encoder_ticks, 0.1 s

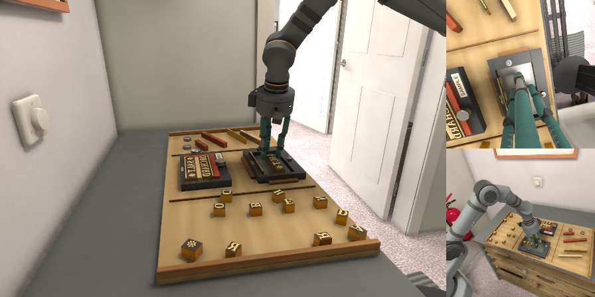R joints -25 42 46 96 -29 38 34, 598 -113 852, 4 -20 -98, -72 -69 11, 37. Torso joints 755. Base. Camera 653 690 1182, 10 -92 -37, -100 -9 -3
1766,2529,2576,3143,1724,2483,2433,37,755,0,0,2048

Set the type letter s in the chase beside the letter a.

1767,2527,2571,3143,1725,2488,2429,46,755,0,0,2048
